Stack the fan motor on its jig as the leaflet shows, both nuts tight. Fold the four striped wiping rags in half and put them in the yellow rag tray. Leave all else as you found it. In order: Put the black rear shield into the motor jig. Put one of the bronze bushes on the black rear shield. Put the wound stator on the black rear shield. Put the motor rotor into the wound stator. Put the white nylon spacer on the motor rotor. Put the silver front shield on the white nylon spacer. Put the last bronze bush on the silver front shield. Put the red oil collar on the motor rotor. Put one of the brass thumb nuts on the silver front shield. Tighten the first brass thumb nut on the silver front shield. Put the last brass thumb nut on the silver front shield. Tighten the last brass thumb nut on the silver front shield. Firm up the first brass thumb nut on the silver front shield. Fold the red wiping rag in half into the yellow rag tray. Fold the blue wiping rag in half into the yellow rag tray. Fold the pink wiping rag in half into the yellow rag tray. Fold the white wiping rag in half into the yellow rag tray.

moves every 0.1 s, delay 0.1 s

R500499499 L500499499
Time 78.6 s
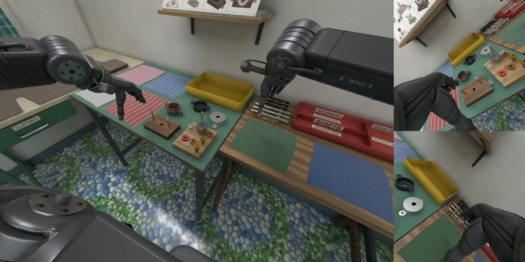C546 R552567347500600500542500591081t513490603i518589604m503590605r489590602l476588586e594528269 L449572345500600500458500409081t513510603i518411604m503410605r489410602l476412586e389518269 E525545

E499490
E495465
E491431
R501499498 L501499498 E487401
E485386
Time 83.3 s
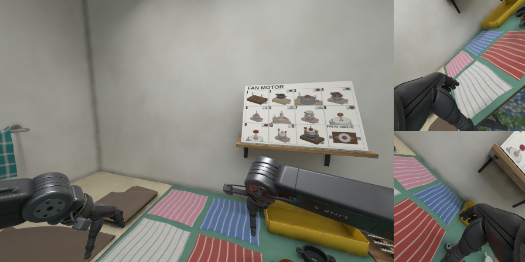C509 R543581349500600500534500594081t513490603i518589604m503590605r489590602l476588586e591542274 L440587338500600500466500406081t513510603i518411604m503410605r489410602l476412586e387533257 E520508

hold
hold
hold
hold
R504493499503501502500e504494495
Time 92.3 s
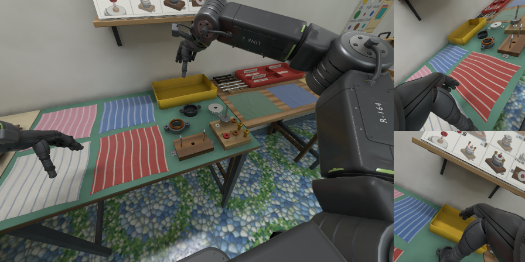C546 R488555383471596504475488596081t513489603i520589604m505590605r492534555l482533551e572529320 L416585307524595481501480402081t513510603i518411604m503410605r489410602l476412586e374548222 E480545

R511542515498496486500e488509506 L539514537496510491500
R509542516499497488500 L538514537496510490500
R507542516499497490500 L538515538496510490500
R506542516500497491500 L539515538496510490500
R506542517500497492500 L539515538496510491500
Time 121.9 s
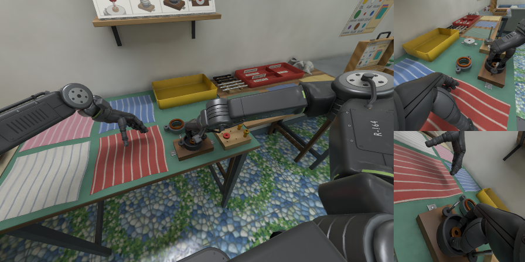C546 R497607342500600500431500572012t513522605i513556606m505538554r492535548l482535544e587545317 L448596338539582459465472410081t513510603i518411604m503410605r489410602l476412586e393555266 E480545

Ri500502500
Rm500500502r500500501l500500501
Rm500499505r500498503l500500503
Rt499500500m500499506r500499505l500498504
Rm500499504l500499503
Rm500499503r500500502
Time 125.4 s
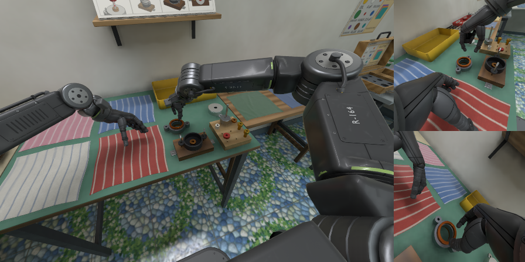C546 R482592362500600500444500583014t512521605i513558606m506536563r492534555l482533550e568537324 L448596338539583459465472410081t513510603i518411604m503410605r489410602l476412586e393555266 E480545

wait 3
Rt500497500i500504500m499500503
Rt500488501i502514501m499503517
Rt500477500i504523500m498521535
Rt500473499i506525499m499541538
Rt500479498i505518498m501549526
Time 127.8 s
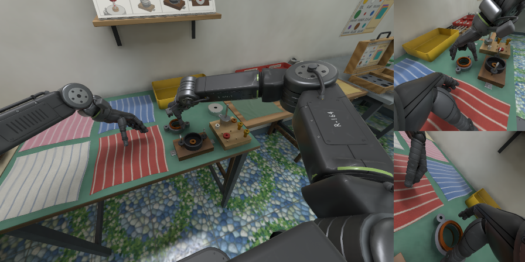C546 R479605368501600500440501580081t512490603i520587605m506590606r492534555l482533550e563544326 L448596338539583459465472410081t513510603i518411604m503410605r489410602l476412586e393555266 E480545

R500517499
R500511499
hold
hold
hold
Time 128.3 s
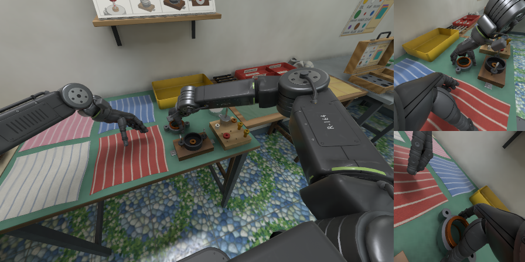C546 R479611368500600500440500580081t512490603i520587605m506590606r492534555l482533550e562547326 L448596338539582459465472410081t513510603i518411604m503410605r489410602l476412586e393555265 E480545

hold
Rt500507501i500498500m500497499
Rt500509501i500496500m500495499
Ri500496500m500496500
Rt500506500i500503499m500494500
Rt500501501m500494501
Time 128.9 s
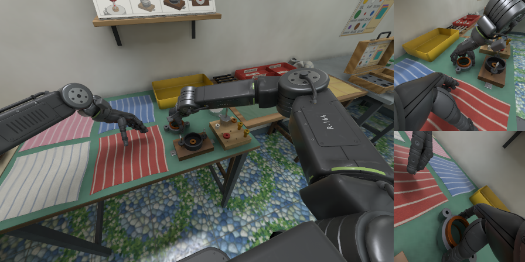C546 R479612368500600500440500580076t512496604i520583606m506586605r492534555l482533550e562547326 L448596338539582459465472410081t513510603i518411604m503410605r489410602l476412586e393555265 E480545

Rm500495500
Rm500495500
Rt499500500m500495500
Rt500504501i500499500m500498500
Rt500517502i500494502m500493500r500500498l500500498
Rt501530500i499489502m500488499
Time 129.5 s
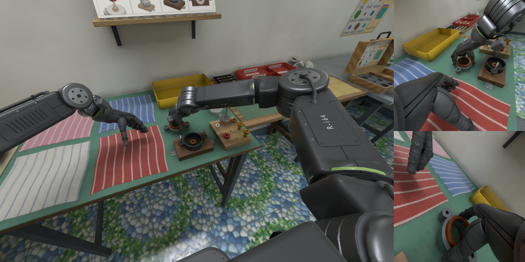C546 R479612368500600500440500580074t512495605i520585606m505579605r492534555l482533550e562547326 L448596338539582459465472410081t513510603i518411604m503410605r489410602l476412586e393555266 E480545

Rt501533499i499488502m500485498r500500497l501500498
Ri499489502m500484499l501500498
Rm499483498r500500498 L500500499
Rr500500498l500500498
Ri499488502r500500498l500500498
hold
Rm500484498r500500498l500501498
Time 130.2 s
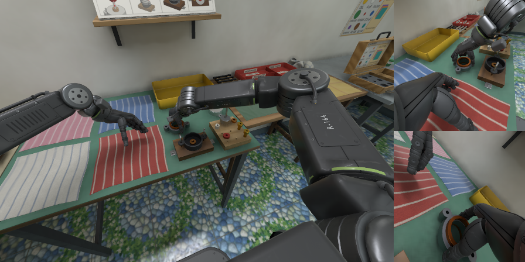C546 R479612368500600500440500580068t513499605i520582607m505579605r492534551l482533546e562547327 L448596338539583459465472410081t513510603i518411604m503410605r489410602l476412586e393555266 E480545

hold
R500498500500500500500
R500493500r499501498l500501499
R500486500
R500476499e501485498
R501466498
R502459495
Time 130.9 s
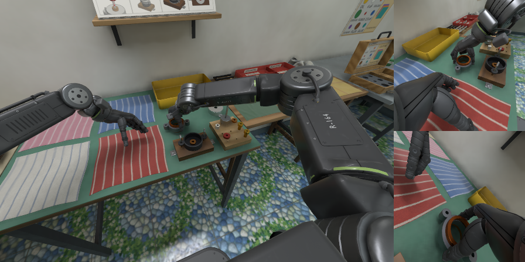C546 R479608368500600500440500580068t513500605i520581607m505579605r491535548l482535544e563546326 L448597338539582459465472410081t513510603i518411604m503410605r489410602l476412586e393555265 E480545

R504458493500499500500
R507460489500498500500
R509463486t499530498i499490501m501483498r500501499l500501499
R511464483500498500500
R512466480500497500500
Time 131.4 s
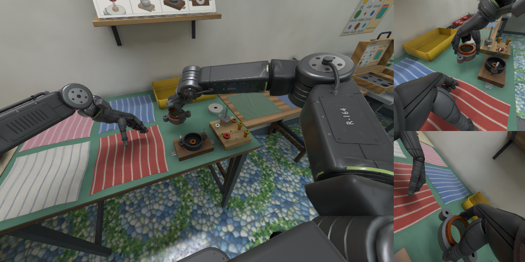C546 R481594365500600500439500579068t512500605i520581607m505579605r491535547l482535543e567539324 L448597338539582459465472410081t513510603i518411604m503410605r489410602l476412586e393555265 E480545

R516473477500497500500
R518481473500497500500
R521488470500497500500
R522493468500496500500
R522495468
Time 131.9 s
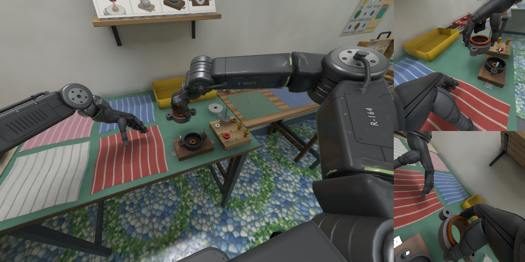C546 R487586356500600500436500577067t511500605i520581606m505580606r491535547l482536543e575535321 L448597338539582459465472410081t513510603i518411604m503410605r489410602l476412586e393555265 E480545

R522497468499496499500t502529499m500482498r500501500
R521501468e523501489
R519506471499497499500e521503490
R514511478e515504493
R509513485e508507497
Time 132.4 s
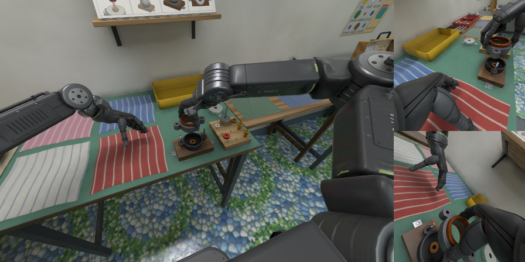C546 R495587345500600500433500574067t512500605i520581606m505580606r492536547l482536543e585536316 L448597338539582459465472410081t513510603i518411604m503410605r489410602l476412586e392555265 E480545

R504510492e504504499
hold
hold
R500498498
hold
hold
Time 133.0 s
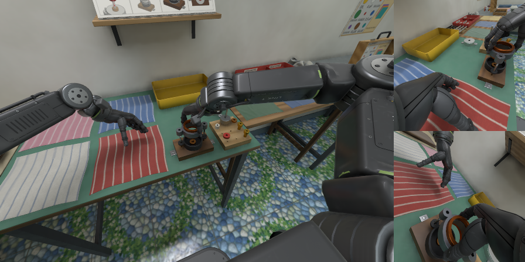C546 R497590342500600499433501574067t512500605i520581606m505580606r492536547l482536543e587537315 L448596338539582459465472410081t513510603i518411604m503410605r489410602l476412586e392555265 E480545

R500498498
R500499498
R500499498501500501500
R501499498
hold
R501498498501500500500
hold
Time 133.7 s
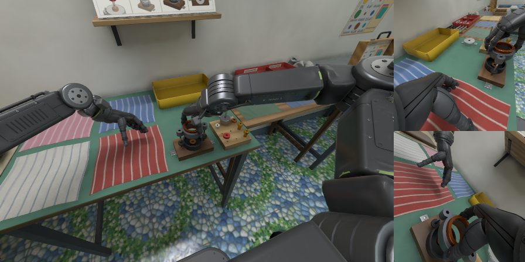C546 R497591342500600500432500574067t512500605i520581606m505580606r492536547l482536543e588537315 L448596338539582459465472410081t513510603i518411604m503410605r489410602l476412586e392555265 E480545

hold
hold
R499498499
R499499498
R499500498
R500501498
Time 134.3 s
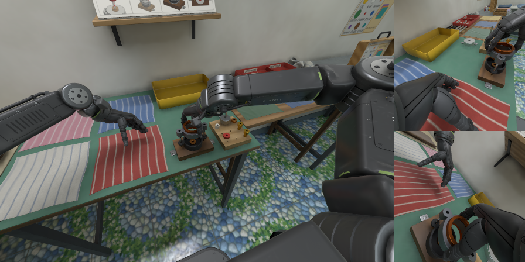C546 R497591342500600501432499574067t512500605i520581606m505580606r492536547l482536543e588538315 L448596338539582459465472410081t513510603i518411604m503410605r489410602l476412586e392555265 E480545

R500502499
R500502499
R500502499
R500502499
hold
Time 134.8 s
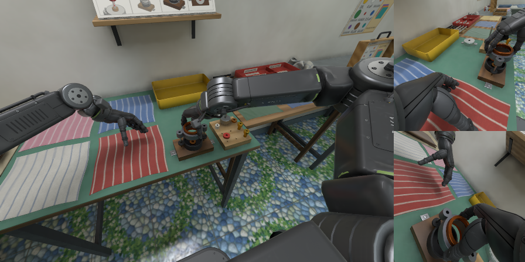C546 R497593342500600501432500574067t512500605i520581606m505580606r492536547l482536543e588538315 L448596338539582459465472410081t513510603i518411604m503410605r489410602l476412586e392555265 E480545

hold
hold
R500498498
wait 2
R500499499
R501500499
R501502499
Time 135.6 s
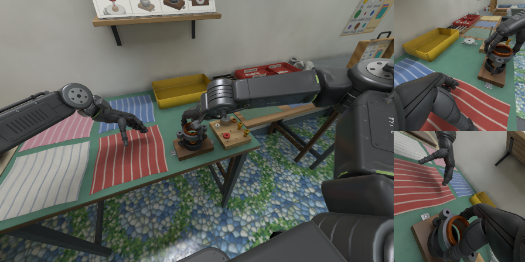C546 R497593342500600501432499574067t512500605i520581606m505580606r492536547l482536543e588539316 L448596338539582459465472410081t513510603i518411604m503410605r489410602l476412586e392555265 E480545

R501504498
R500505498
R500506498
R500506499
R500506499
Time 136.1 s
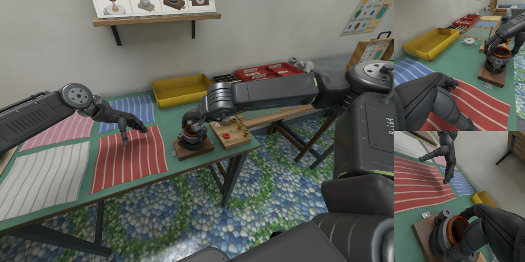C546 R497596342500600501433500574067t512500605i520581606m505580606r492536547l482536543e588540316 L448596338539582459465472410081t513510603i518411604m503410605r489410602l476412586e392555265 E480545

R500505499
R500505499
R500506498t502529499m500481498
R500506498
R500505498
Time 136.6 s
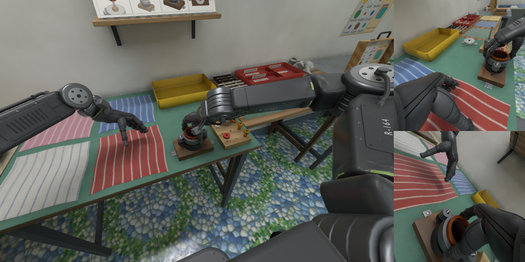C546 R497599342500600501432500574067t512500605i520581606m505580606r492536547l482536543e587541316 L448596338539582459465472410081t513510603i518411604m503410605r489410602l476412586e392555265 E480545

R500503499
hold
hold
hold
R500499499t500522500i499493501m500486499
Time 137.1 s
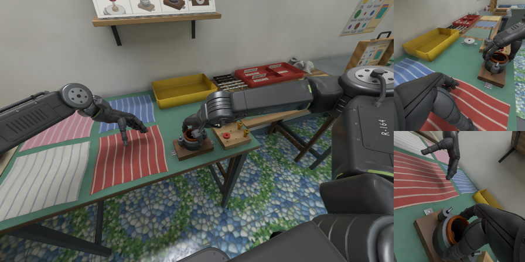C546 R497601342500600501432499574068t513500605i520581606m505580606r492536547l482536543e587542317 L448596338539582459465472410081t513510603i518411604m503410605r489410602l476412586e392555265 E480545

Rt500507501i500498501m500495500
Rt500499500i500501500m500501500
Rt500499500i500501500m500501500
Rt500499500i499500500m500502500
R500500498t500499500i500501500m500502500
Rt500497500i500502500m500504500
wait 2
Ri500501500m500502500r500500501l500500501
Rt500498500i500502500m500503500r500499504l500498502
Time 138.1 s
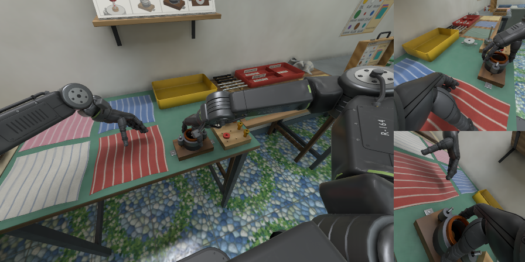C546 R497601342500600501432499574078t513494605i520585606m505585606r492536547l482536543e587542317 L448596338539582459465472410081t513510603i518411604m503410605r489410602l476412586e392555266 E480545

Rt500497499i500502499r500499503l501498505
Rr500498505l500499503
Ri500502499r500499504
Ri500503499r500499504l500500501
Rr500500502
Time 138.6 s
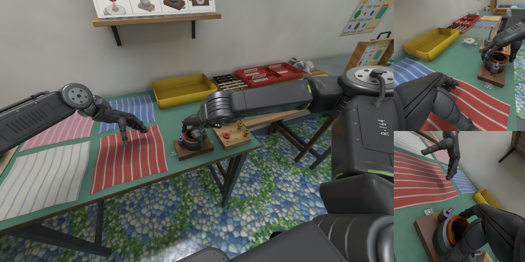C546 R497601342500600501432499574081t513492604i520585606m505588606r492534552l482534547e587542317 L448596338539582459465472410081t513510603i518411604m503410605r489410602l476412586e393555266 E480545

Ri500504499l500500501
Ri500502499l500500501
Rl501499502
Rt499499500r500500501l501499502
hold
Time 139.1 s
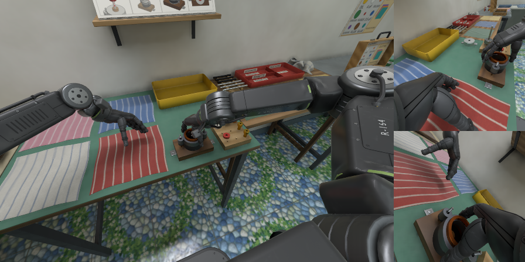C546 R497601342500600501432499574081t513491604i520588604m505588606r492534554l482533549e587542317 L448596338539582459465472410081t513510603i518411604m503410605r489410602l476412586e393555266 E480545

R500498499l500500501
R500494499
R500488499
R500480499
R500473499
R501470500e502485496
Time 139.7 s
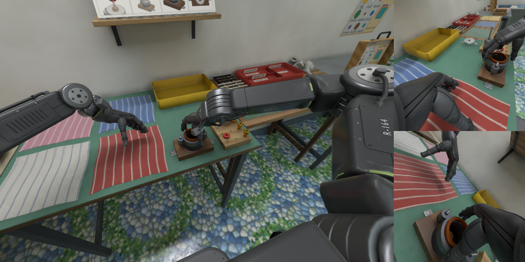C546 R497598342500600501433499574081t512490604i520588604m505588606r492534555l482533550e587541316 L448596338539582459465472410081t513510603i518411604m503410605r489410602l476412586e392555266 E480545

R503469502500501500500
R507470505500503500500
R511473509499505500500
R512478509499505500500
R511484508500504500500
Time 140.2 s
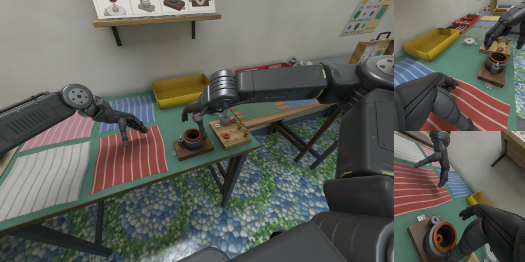C546 R499588343500600501434499575081t512490604i520588604m505588606r492534555l482533550e589537314 L448597338539582459465472410081t513510603i518411604m503410605r489410602l476412586e393555266 E480545

R507490505500503500500
hold
hold
hold
hold
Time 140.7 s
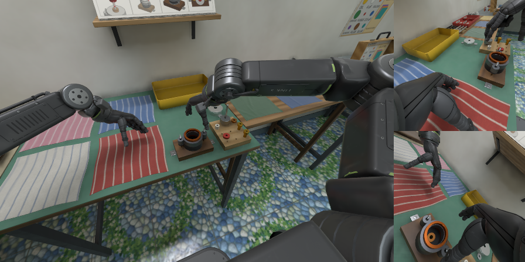C546 R501584346500600500437500578081t512490604i520588604m505588606r492534555l482533550e591536313 L448597338539582459465472410081t513510603i518411604m503410605r489410602l476412586e393555266 E480545

R504498502500501500500t500505501i500491501m500496500
R509498506500503500500t500510501i500486501m500490500
R515497512500505500500t500512501i500486501m500489500
R519496516500507500500t500512500i500488500m500489500
R522495518500508500500t500510500i500488500m500489500
R523495519501508500500t500511500i500490500m500488500
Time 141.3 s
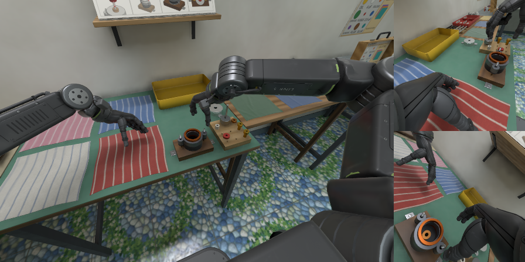C546 R505583349500600500441500581060t513502605i520573606m505577606r492534555l482533550e593537312 L448597338539582459465472410081t513510603i518411604m503410605r489410602l476412586e392555266 E480545

R524495519501508499500t500511500i500495500m500489500
R524495520501508499500t500503500i500497500m500494500
R524495520500508499500t500503500m500496500
R524495520500508500500i500498499m500498499
R524495519500509500500t501510498i500494499m500494498r500500499l500500499e507500494
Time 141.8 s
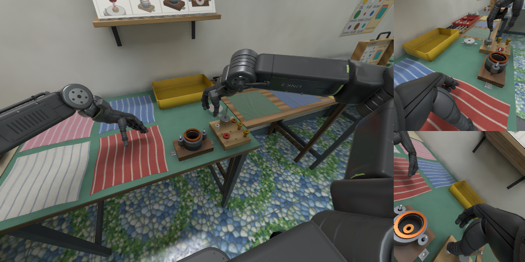C546 R514581357500600500450500586038t513513605i520563605m505564606r492534555l482533550e597538309 L448597338539582459465472410081t513510603i518411604m503410605r489410602l476412586e392555266 E480545

R524496519500509500500t500501500i500499500m500499500r500500501l501500500
R525498519500508500500t500501500i500501501m500501501
R524501519500508500500m500503501r500500501l500500501
R524502519501508500500t500499500i500502500
R524503519501508499500
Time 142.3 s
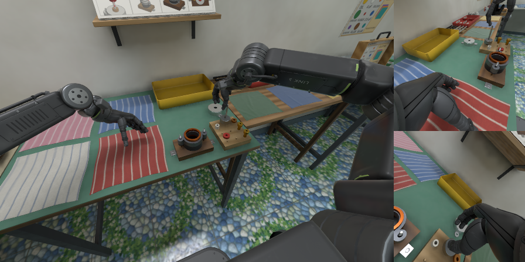C546 R523580365500600499460500591033t513517605i520562606m505562606r492534556l483533550e600539307 L448597338539582459465472410081t513510603i518411604m503410605r489410602l476412586e392555266 E480545

R521503515501506499500
R516503512500505499500
R510501507
R505500503500502500500
hold
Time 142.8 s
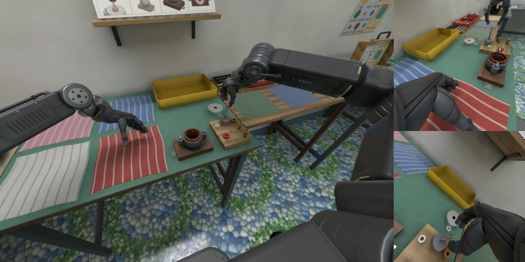C546 R530582371500600500467500594034t513516604i520563605m505563606r492534556l482533550e601540306 L448597338539583459465472410081t513510603i518411604m503410605r489410602l476412586e392555266 E480545

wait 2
Rt500499500i500501500m500499499
Rt500494501i499508501m499492496
Rt500484501i497517501m499481483
Rt500477500i495520500m500476467
Rt500479498i495517498m501482463
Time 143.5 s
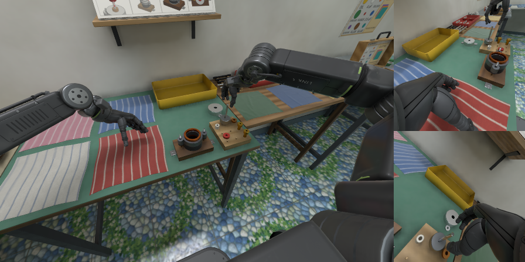C546 R531582371500600500468500595037t513513605i519567606m505558603r492534556l482533550e601541306 L448597338539582459465472410081t513510603i518411604m503410605r489410602l476412586e392555266 E480545

Ri496511497m501493475
hold
Rm500500496
hold
R500500499t500505501i499489501
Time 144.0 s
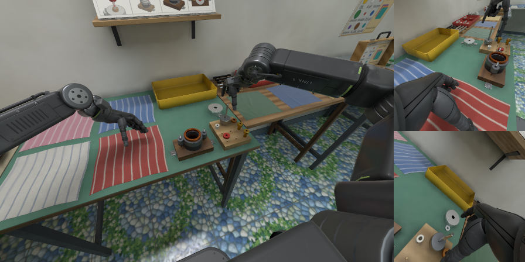C546 R531582371500600500468500595060t513490603i513589604m505537563r492534556l482533550e601541306 L448597338539583459465472410081t513510603i518411604m503410605r489410602l476412586e392555266 E480545

Rt500510501i499483502
R500502499t500513501i500484501
R500503499t500513500i500487500
R500504499t500511500i500488500
R500504499t500512500i500488500
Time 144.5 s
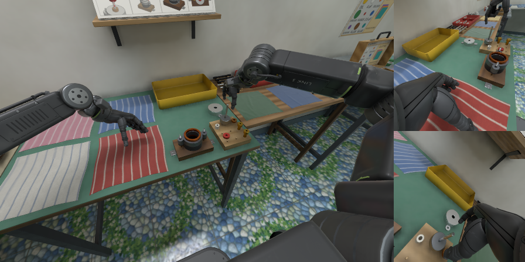C546 R531582371500600500468500595036t513504605i513569605m505537562r492534556l482533550e601541306 L448597338539583459465472410081t513510603i518411604m503410605r489410602l476412586e392555266 E480545

R500505499t500512500i500488500
R500505499t500510500i500495500
R500505499t500509500i500495500
R500505499t500501500i500496500
R500505499t501509498i502486497m500500498r500500498l500500498
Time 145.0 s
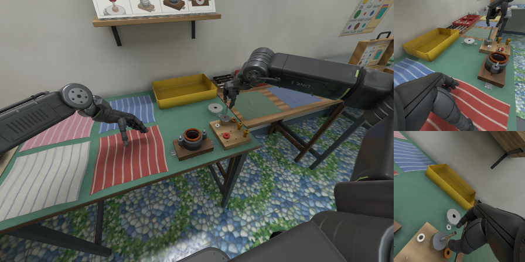C546 R531585371500600500468500595015t513519605i513557605m505537562r492534556l482533550e601541306 L448597338539583459465472410081t513510603i518411604m503410605r489410602l476412586e392555266 E480545

R499505499t500503500i500499500m499500500r500500499l501500500
R499504499t501508498i501494498m500500499l500500499
R499504499t499500500i499507501m500500501r500500501l500500501
R500504499t499499501
R500505499t499498501
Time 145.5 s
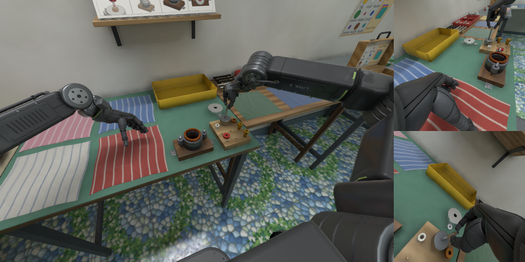C546 R531586372500600500468500595005t513525603i514550604m505537562r492534555l482533549e601542306 L448597338539583459465472410081t513510603i518411604m503410605r489410602l476412586e392555266 E480545

R500504498
R500503498
R500502498
R500501499
hold
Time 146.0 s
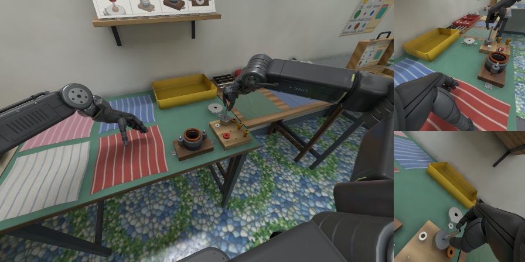C546 R531588371500600500468500595010t513523604i513556605m505537562r492534556l482533550e602543306 L448597338539583459465472410081t513510603i518411604m503410605r489410602l476412586e392555266 E480545

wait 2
Rt500505500i500497500
hold
Rt500505500i500496500
Rt500504500i500496500
Rt500504500i500496500
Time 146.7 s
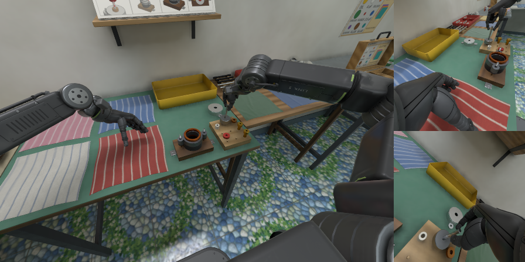C546 R531589371500600500468500595005t513528604i513553605m505537562r492534556l482533550e602543306 L448597338539583459465472410081t513510603i518411604m503410605r489410602l476412586e392555266 E480545

Rt500504500i500496500
Rt500504500i501496500
Rt500499500i501496500
Rt500507497i501493497r500500499l501500499
Rt501516494i502486494m500500497r500500497l501500498
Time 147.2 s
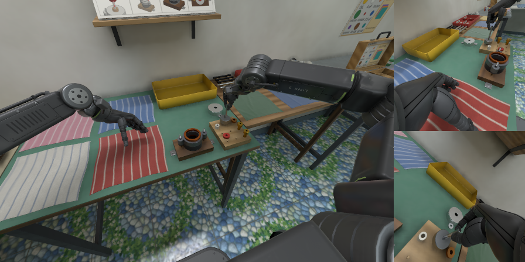C546 R531588371500600500468500595000t513531605i514549606m505537562r492534556l482533550e602543306 L448597338539583459465472410081t513510603i518411604m503410605r489410602l476412586e392555266 E480545

Rt503524489i504481490
Rt503522490i504482491l501500498
Ri504481491m500500497r500500498l500500498
Rr500500498
Rt503520491m500500497r500500498l500500498
hold
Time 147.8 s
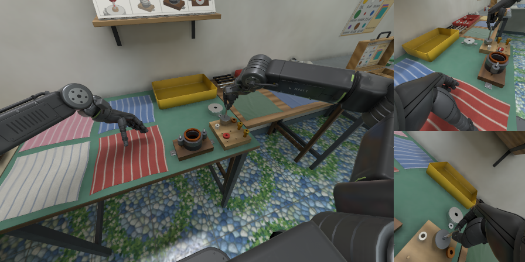C546 R531589371500600500468500595000t513533604i513547605m505537558r492534552l483533547e602543306 L448597338539582459465472410081t513510603i518411604m503410605r489410602l476412586e392555266 E480545

Rm500500497r500500498l500501498
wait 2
R499497499m500500498r500501498l500501498
R499495499
R499493499
R500490498
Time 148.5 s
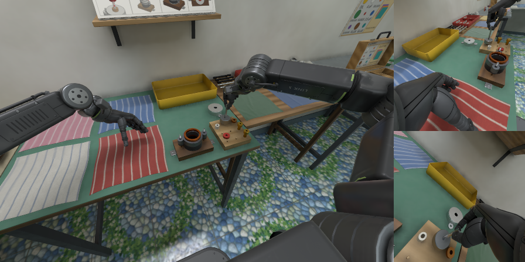C546 R531588371500600500468500595000t513533604i513547605m505537553r492535548l482535543e601543306 L448597338539582459465472410081t513510603i518411604m503410605r489410602l476412586e392555265 E480545

R500488498m500501499r499501499
R500487498
R500485499
R499484499
R499484499e498492500
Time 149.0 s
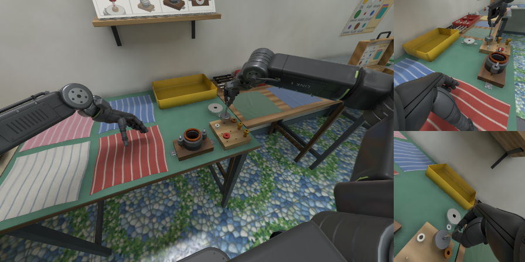C546 R531584371500600500468500595000t513533604i513547605m505538552r491535547l482535543e601542306 L448597338539583459465472410081t513510603i518411604m503410605r489410602l476412586e392555265 E480545

R499484498
R500486498
R500487498
hold
hold
